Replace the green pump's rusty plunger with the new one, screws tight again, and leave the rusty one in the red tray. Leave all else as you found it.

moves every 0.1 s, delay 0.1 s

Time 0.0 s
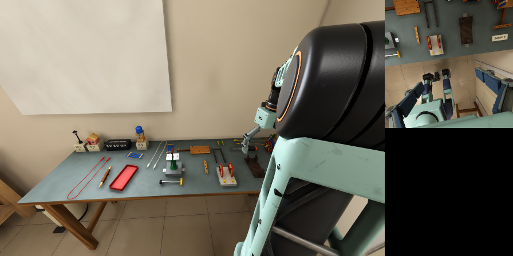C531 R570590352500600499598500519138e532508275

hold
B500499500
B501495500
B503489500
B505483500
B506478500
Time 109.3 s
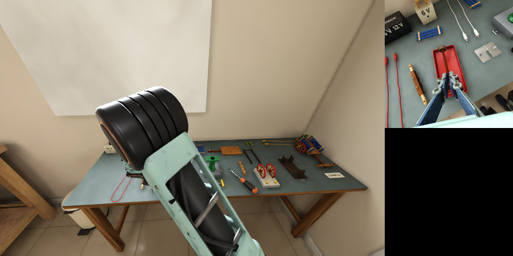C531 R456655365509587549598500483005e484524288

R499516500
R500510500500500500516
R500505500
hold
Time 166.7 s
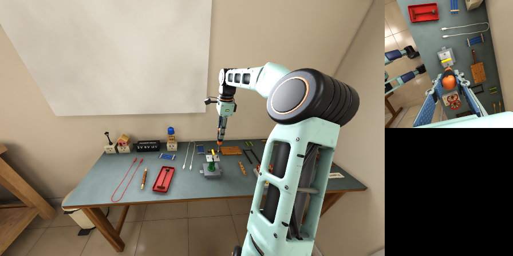C531 R536594391500600502508498600032e549520303

R501505500500545500500
R501505500500545500500
R501505500500546500500
R500505501500545500500
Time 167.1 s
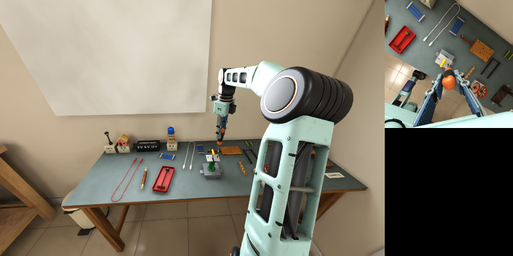C531 R536594391501600502568498573032e545519303

R501505501500545500500
R501505501500546500500
R501505500500546500500
R500505500500546500500
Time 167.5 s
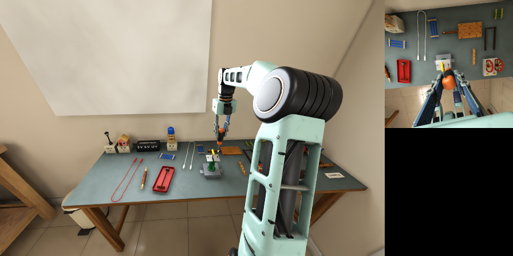C531 R536594391502600500599498516032e542519303

R500505500500545500500
R501505501499535500500
R501505501499523500500
R500500500500492500500
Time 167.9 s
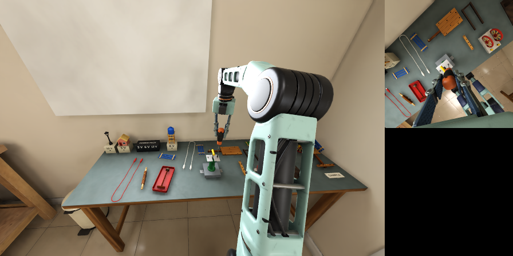C531 R536594391502600499593498463032e539519304

hold
hold
hold
hold
R500496500
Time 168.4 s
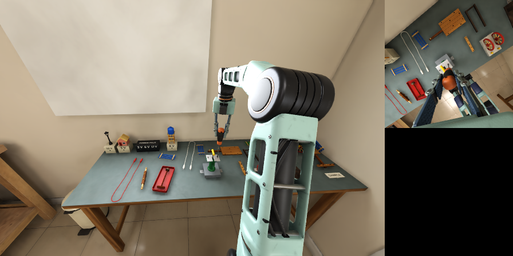C531 R536594390502600499596498473032e539519303

R500491500500499500500
R498484500500492500500
R497477499500483501500
R496473499500473501500
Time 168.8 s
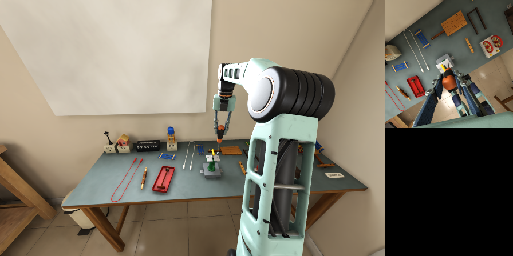C531 R536589390502600500598498481032e539519303

R495472498500465501500
R493481498500458500500
R493491498500453500500
R492496499500450500500
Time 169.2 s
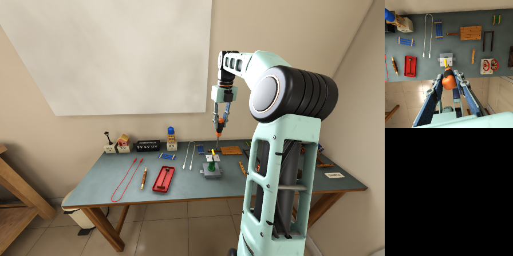C531 R533579390500600500593500537032e540519303

R493498499500450499500
R492498498500450499500e507501500
R492498497500450500500
R493499498500450500500
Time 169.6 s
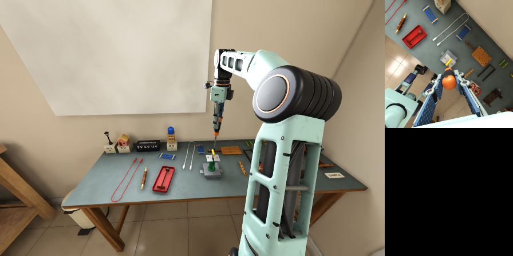C531 R530578389501600500541500591032e542519303

R492500498500451500500
R492502498500451500500
R493503498500454500500
R494505499500460500500
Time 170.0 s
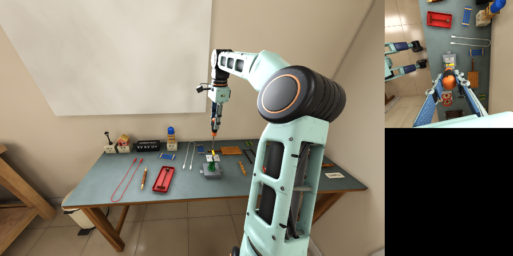C531 R526578388500600500468500595032e544519303

R495507499500467500500
R496512499500478500500
R498516499500488500500
R499511500
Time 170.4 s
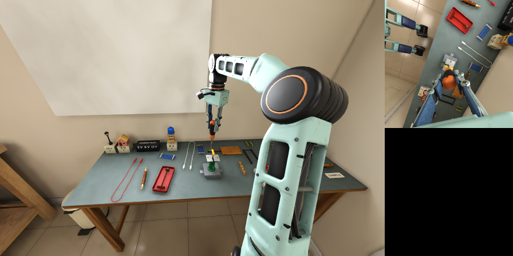C531 R524583388500600500431500573032e546520303

R500503500501499500500
hold
hold
R497507503500500501500
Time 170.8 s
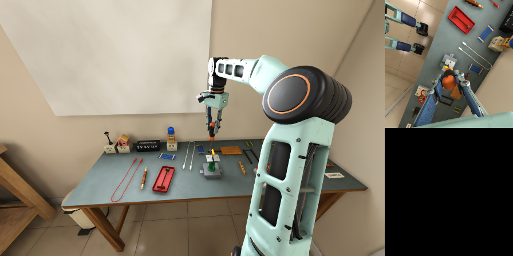C531 R524585387500600501430500571032e546520302

R495515506
R495518506501500501500e505504505
R497515503
R500511500
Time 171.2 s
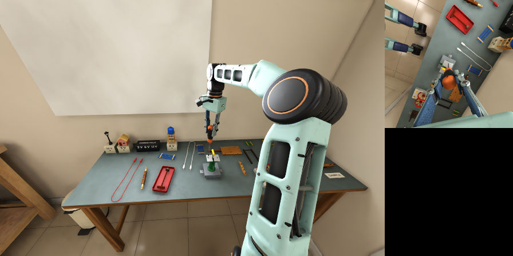C531 R523591389499600501429498571032e547521304

R500508500500504500500
R500504500500524500500
R500503500500545500500
R500504501500554500500
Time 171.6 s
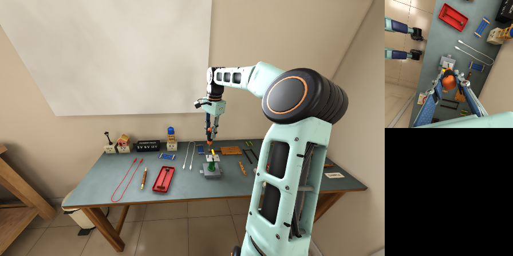C531 R523593389499600502449498586032e547521304

R500504501500557500500
R500503501500557500500
R500504501500556500500
R501504501500557500500
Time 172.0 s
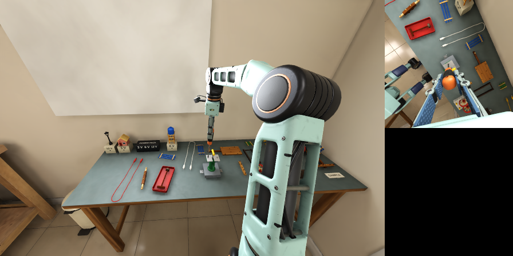C531 R522593390501600502531498595032e542519303

R501504501500557500500
R501504500500557500500e493499500
R501504500500557500500e494500500
R501504500500557500500e493500501
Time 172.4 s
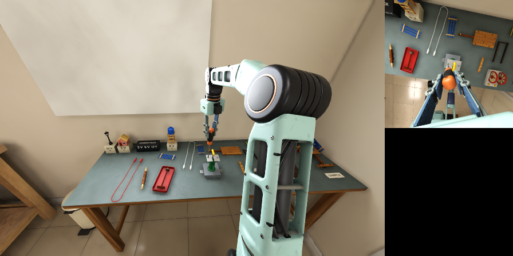C531 R523593389501600501592498539032e538518303

R500504501500557499500
R500504501500557499500
R501504500500557500500
R502504500500557500500
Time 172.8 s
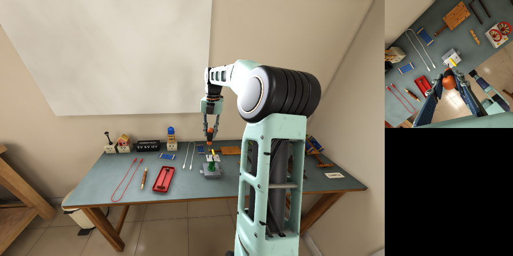C531 R522593390502600499590498456032e534518303

R501504500499557500500
R501504501499557499500
R500504500499557499500
R501504500499557499500
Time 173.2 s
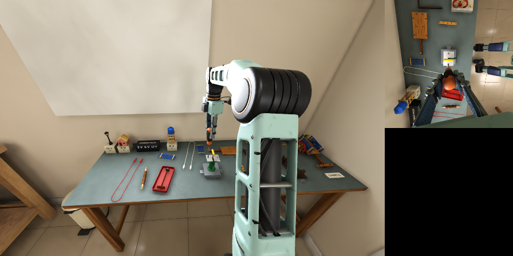C531 R522593390500600498525498403032e531518304

R501504500499557500500
R501504500499557500500
R500504499499553499500e497499498
R499504499500533499500
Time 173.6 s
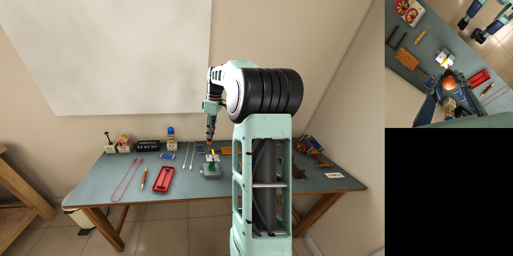C531 R523593390498600498444498417032e528518304

hold
R501504500499502500500
hold
R500503500
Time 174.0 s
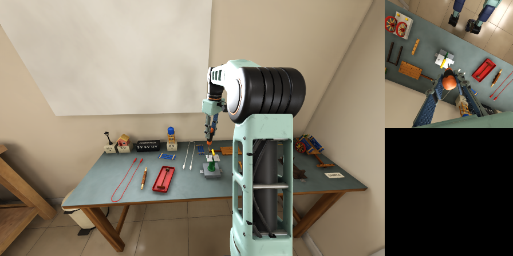C531 R523593389498600499429498430032e528518303

R500499500
R500496500500496499500
R500495500500476499500
R500496500500455499500
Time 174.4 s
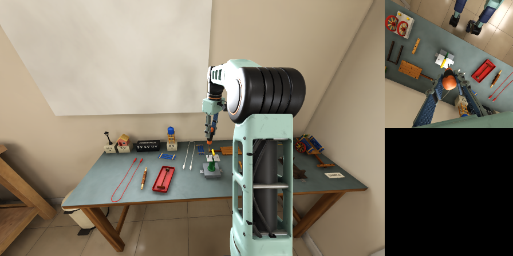C531 R523593389499600499434498425032e528518303

R500499500500446500500
R500500500500444500500
R500500500500444500500
R500500500500444500500
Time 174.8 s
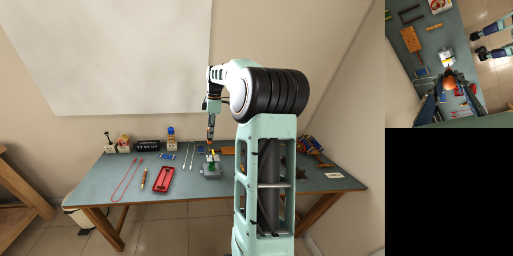C531 R523592389500600498510498401032e530518303

R501500500500445499500
R500499500500444499500
R499499500500444500500
R500500500500443500500
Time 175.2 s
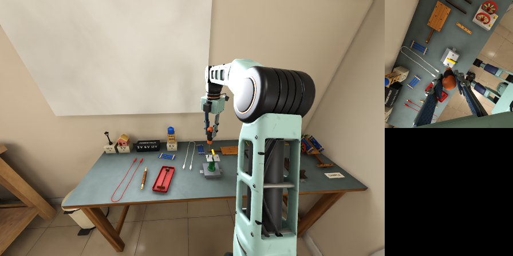C531 R523592389502600499581498442032e532518303

R500500500500443500500e510500499
R500500500500444499500
R501500500500445499500
R500500499500443500500
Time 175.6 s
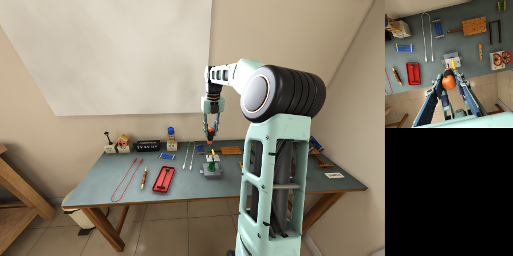C531 R523592389502600500597498523032e536518303

R500500500500444500500
R500500500500444500500
R500500500500444499500e512503500
R500500500500444499500
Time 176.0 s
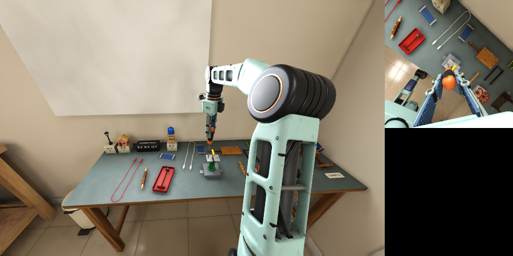C531 R523592389501600501546498589032e539518302

R500500500500443500500
R500499500500444500500
R500500500500444500500
R499501500500448500500
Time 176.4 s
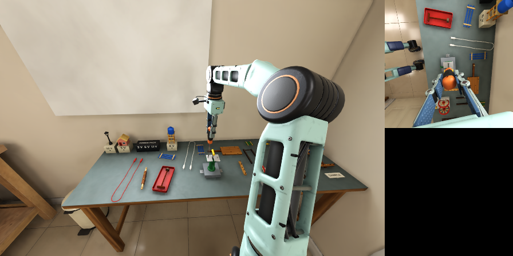C531 R523592389500600502463498593032e544520303

R500505500501467500500
R500508499501493500500
R500506500500522500500
R500504501499545500500
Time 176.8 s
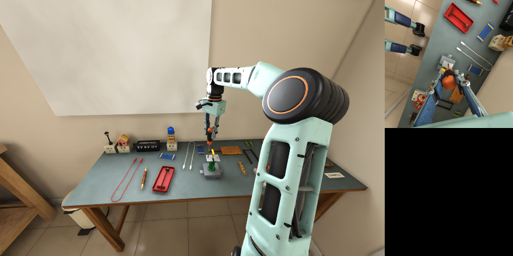C531 R522593389499600502435498576032e547520304

R500504501499555500500
R500504500500557500500
R500504500500558500500e492498499
R501504501500558500500
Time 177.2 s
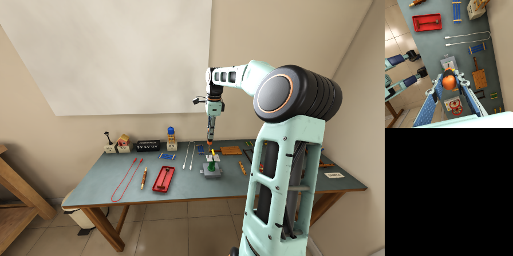C531 R522593389500600502510498600032e542519303

R501504501500558501500
R501504501500558500500
R500504501500557500500
R501505501500558500500
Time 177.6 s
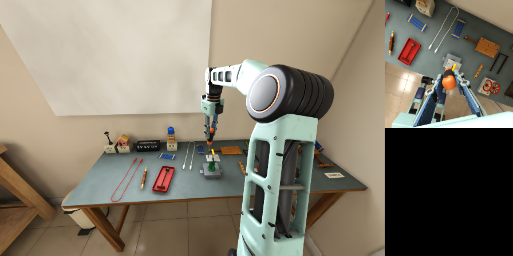C531 R522593390501600501582498557032e539518303

R501505500500557500500
R501505500500557500500
R500505501499557500500
R501505501499557500500
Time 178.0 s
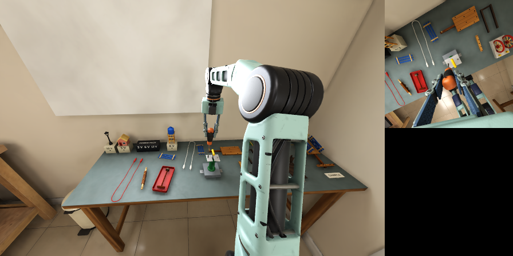C531 R523593390501600500597499476032e535518303

R500505500500557500500
R500505500500558500500
R500505501499557500500e496500501
R501505501499558500500e497500501
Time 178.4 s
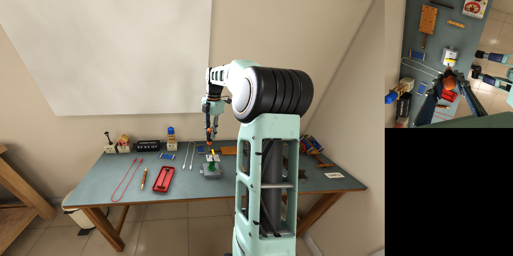C531 R522593390500600499545499411032e531518303

R501505500500558500500
R500505500500558500500
R500505500499557500500
R500505501499553500500
